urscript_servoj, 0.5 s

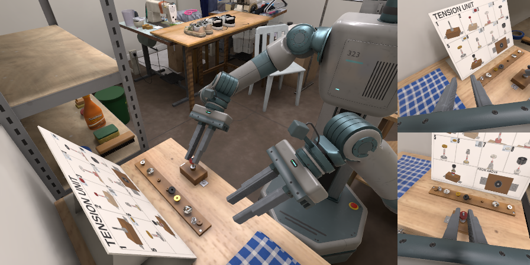R joints 28 47 -15 131 -145 90 41, 634 -349 76, 76 2 -65, -2 -100 -6, 20. L joints 60 1 -38 92 -145 83 12, 760 -123 162, 58 -53 -61, -67 -74 0, 37. Torso joints 634. Base. Camera 1024 -2 600, -61 -49 -63, -60 80 -4
servoj([0.4901, 0.8205, -0.2641, 2.2879, -2.5252, 1.5760, 0.7225]) # right
rq_move(216) # right
servoj([1.0394, 0.0092, -0.6622, 1.6126, -2.5344, 1.4549, 0.2105]) # left
rq_move(182) # left
set_torso([0.634])
set_base([0.000, 0.000, 0.0000])

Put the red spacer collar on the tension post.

servoj([0.4727, 0.8164, -0.2959, 2.2866, -2.5783, 1.5676, 0.7078]) # right
rq_move(235) # right
set_base([0.000, 0.000, -0.0003])
